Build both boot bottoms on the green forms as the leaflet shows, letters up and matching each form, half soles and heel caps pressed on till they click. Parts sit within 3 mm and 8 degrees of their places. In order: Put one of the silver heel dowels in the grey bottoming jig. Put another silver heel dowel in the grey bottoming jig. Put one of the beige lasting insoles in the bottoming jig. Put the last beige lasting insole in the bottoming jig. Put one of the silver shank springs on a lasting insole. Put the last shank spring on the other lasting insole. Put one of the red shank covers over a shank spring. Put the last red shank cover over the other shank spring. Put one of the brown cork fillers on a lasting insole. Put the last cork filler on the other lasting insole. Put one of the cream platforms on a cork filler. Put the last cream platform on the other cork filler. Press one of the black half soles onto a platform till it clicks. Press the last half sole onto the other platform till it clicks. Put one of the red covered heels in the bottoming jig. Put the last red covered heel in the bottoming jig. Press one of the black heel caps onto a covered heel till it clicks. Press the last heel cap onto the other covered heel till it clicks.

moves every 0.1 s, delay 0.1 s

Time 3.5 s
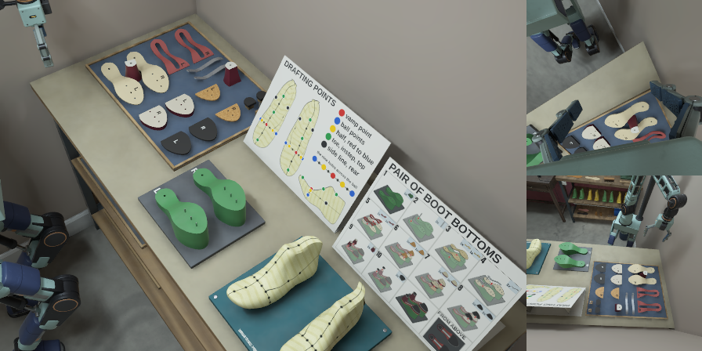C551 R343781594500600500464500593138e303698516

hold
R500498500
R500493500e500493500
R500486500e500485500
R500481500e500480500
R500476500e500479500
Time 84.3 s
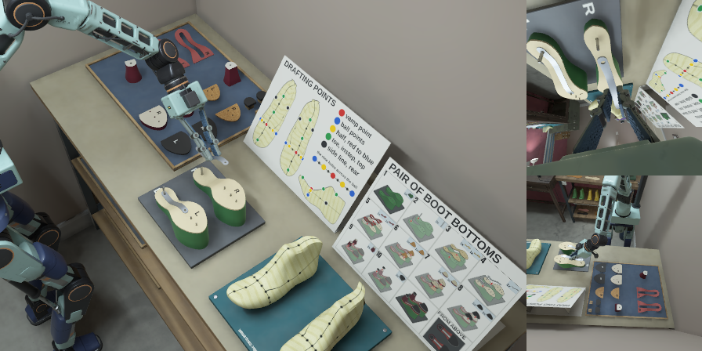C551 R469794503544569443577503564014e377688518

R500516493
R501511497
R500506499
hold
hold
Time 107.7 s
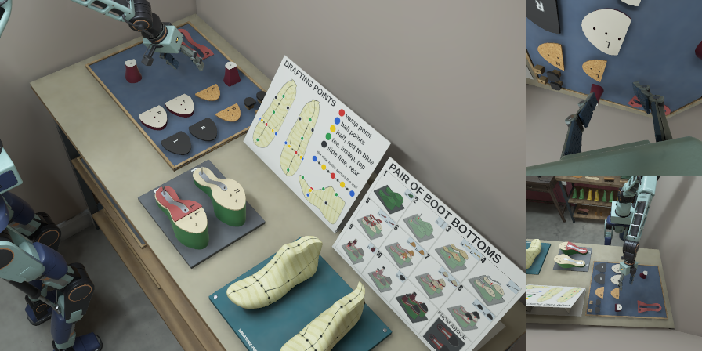C551 R444803608536587533410523536081e356690551

R505506554509511500500
R504507554510511500500
R505507553510510500500
R505508553510510499500
R505510551510510500500
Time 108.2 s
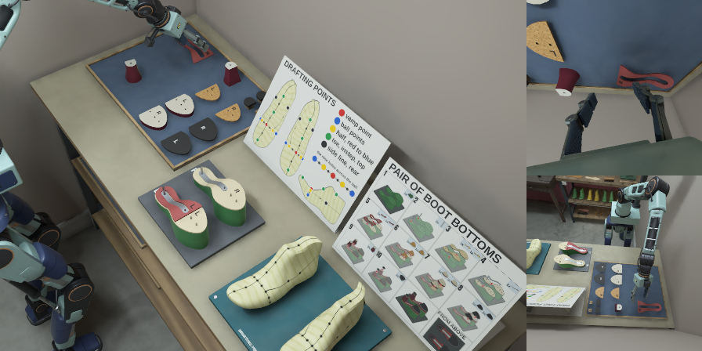C551 R447806638543581540419515557081e353706567

R505511550510509500500
R505512544509508500500
R504513537507507500500
R503514528506505500500
R503515520505504499500
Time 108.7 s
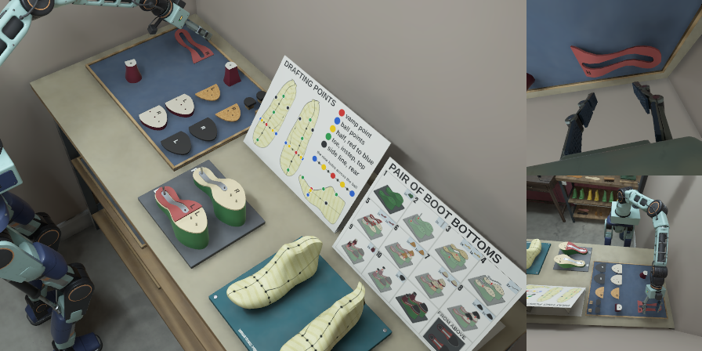C551 R448812663549575544430504571081e352729578

R504513511
R502510506
R502505501501500500500
hold
R500500499
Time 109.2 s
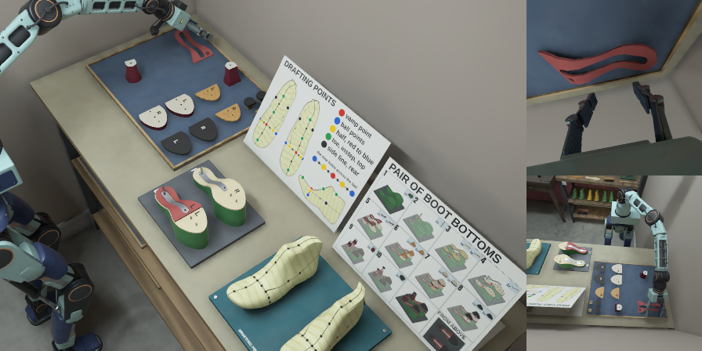C551 R449818670551573546432501574081e353740580

hold
hold
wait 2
R501504500
R501509501500500499500
R501511500
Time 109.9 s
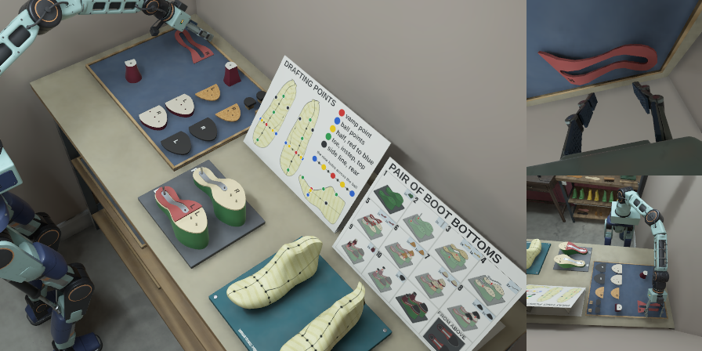C551 R449818670551573546432500574081e353740580

R500509500
R500509500
R500510500
R497508498
R494503495
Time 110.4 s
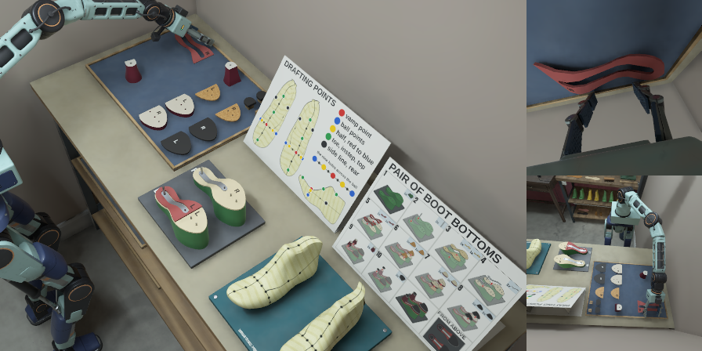C551 R449824670551573546432501574081e354744580

R489500491e487482503
R485501486
R481501483
R480500482
R479500480
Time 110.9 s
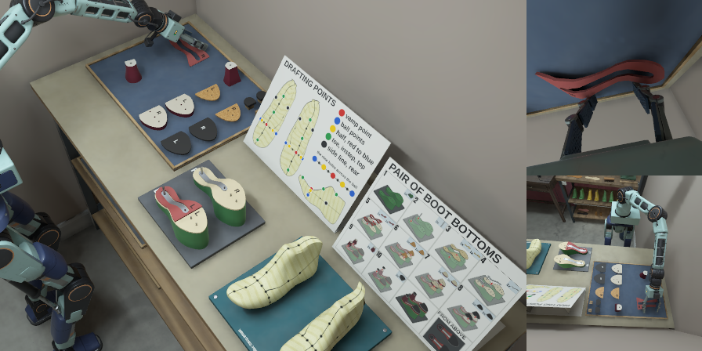C551 R443825664551572546432501574081e349733580

R479500480
R480502481
R483502485
R488502489
R492500493
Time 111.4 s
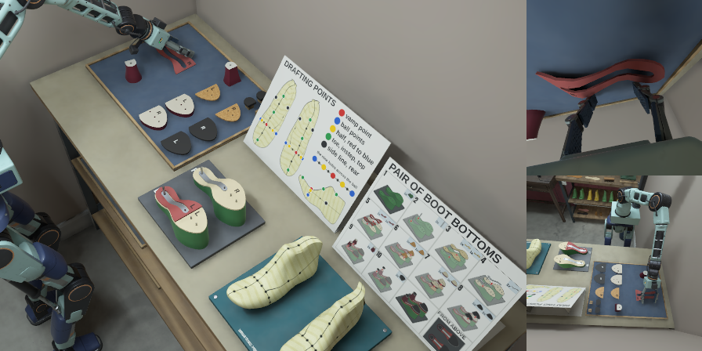C551 R432825654552572546432501574081e349717575

R497500496
hold
R500500500
hold
R500499500
